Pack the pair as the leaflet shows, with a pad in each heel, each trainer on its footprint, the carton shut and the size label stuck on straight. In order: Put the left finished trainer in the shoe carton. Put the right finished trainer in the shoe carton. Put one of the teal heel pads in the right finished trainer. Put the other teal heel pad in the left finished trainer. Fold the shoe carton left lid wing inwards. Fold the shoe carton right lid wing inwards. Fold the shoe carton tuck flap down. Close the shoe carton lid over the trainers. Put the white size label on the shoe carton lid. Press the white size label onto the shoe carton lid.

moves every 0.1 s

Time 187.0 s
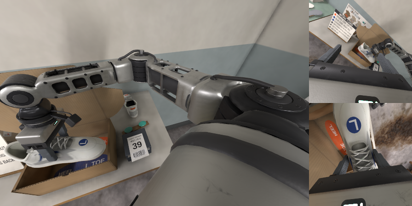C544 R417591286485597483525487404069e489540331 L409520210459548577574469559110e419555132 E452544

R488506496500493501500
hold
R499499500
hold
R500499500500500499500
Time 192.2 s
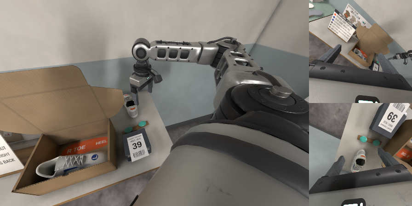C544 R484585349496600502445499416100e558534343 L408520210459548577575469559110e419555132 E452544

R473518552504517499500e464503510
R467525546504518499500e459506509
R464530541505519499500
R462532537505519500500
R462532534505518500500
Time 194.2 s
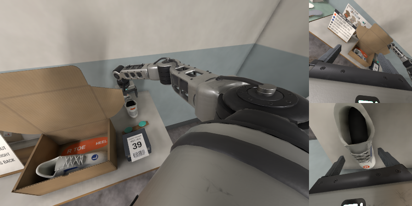C544 R454623385502599515410508457100e513549342 L408520210459548577575469559110e419555132 E452544

R500521500
R500517499
R500510500
hold
hold
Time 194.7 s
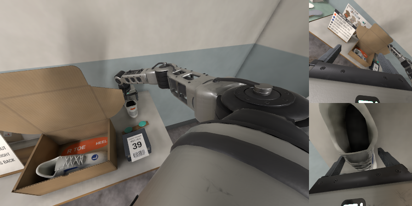C544 R454629385502599515410508457100e511553341 L408520210459548577575469559110e419555132 E452544

R500499500500500500460
R500499500500500500460
R500500500500500500460
R500500500500500500490
R500500500500500500490
R500500500500500500490
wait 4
R500488500
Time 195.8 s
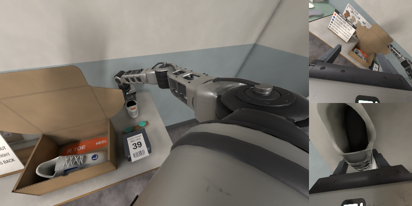C544 R454629385502599515410509457069e511553341 L408520210459548577575469559110e419555132 E452544

R500475500
R501463500
R503458498
R509455495
R515455491e526478509
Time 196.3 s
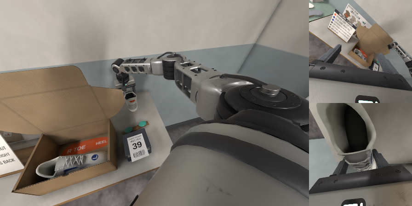C544 R456613385502599515410508457069e519544345 L408520210459548577575469559110e419555132 E452544

R521454487e531476508
R525454484e536477505
R527454483
R527454484
R527454482500499499500
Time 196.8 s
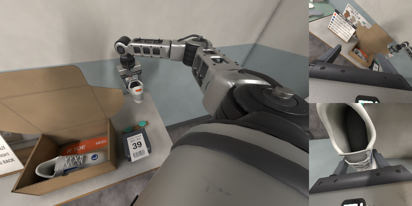C544 R470585376502599515410508457069e537533347 L408520210459548577575469559110e419555132 E452544

R526455480500498500500
R524457476499495500500
R523459471499492500500
R521461466499489499500
R519465461499486499500
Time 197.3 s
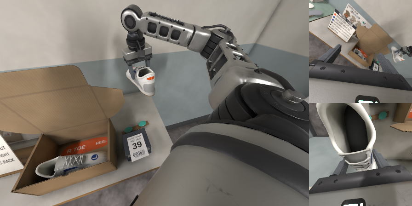C544 R483563362501599515416509447069e551527345 L408520210459548577575469559110e419555132 E452544

R515469456499482500500e515491495
R512473453499479500500e513489495
R510478450499477500500e509491496
R507483448499475500500
R503487448499473500500
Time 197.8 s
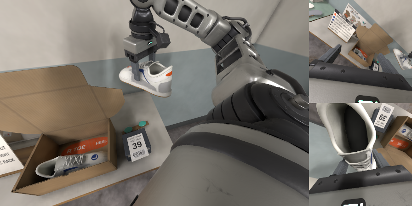C544 R490549336495599514443508418069e558522343 L408520210459548577575469559110e419555132 E452544

R498491449499473499500
R491496451499473499500
R482501454498473500500
R471510461498475500500
R461517469499478500500
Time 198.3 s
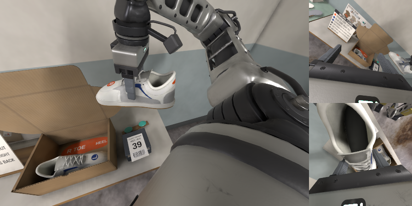C544 R483549312490599509488508401069e544518345 L408520210459548577575469559110e418555132 E452544

R455523480499483501500
R452527490499487501500e458505501
R451529498499491501500
R451529502500493501500
R451529503500494501500
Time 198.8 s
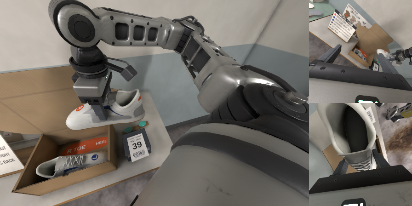C544 R458564307488599506511508401069e522522345 L408520210459548577575469559110e419555132 E452544

R451529503500494501500
R452529503500494501500
R452529503500494501500
R452529503500494501500
R452529503500495501500
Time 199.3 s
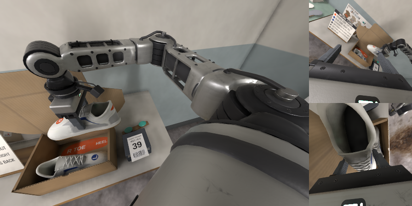C544 R432580309488599505522508403069e502530340 L408520210459548577575469559110e419555132 E452544

R452529503500495501500
R454528503500494502500
R464522502501495502500e475507483
R476514501501497501500
R486506500
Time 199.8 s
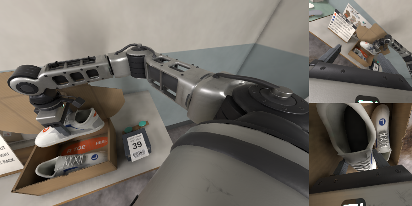C544 R413592310486599505530509405069e488536331 L408520210459549577574469559110e419554132 E452544

R494503500
hold
hold
R500499499
hold
R500501499
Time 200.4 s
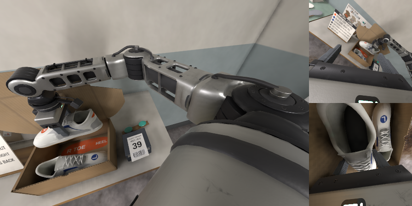C544 R410593310486599505530509405069e487536330 L408519210459548577575469559110e419554132 E452544

R500508499
R500517499500499500500
R499524499
R500529499
R500532500
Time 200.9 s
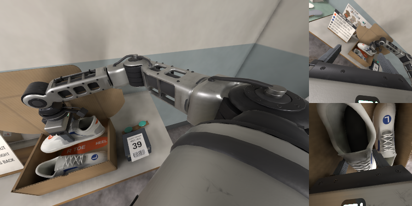C544 R410605310486599505531509405069e486542329 L408519210459548577575469559110e419554132 E452544

R500533501
R500531500
R500528499
R500522499
R501516500e498505497
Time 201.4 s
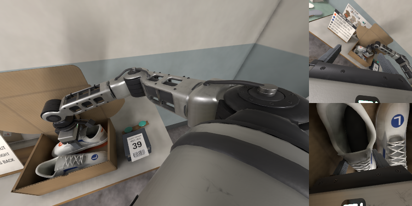C544 R410621309486599505531509405069e486551326 L408520210459548577575469559110e419554132 E452544

R501514500
R500513500
R500513500
R500512500
R500507500
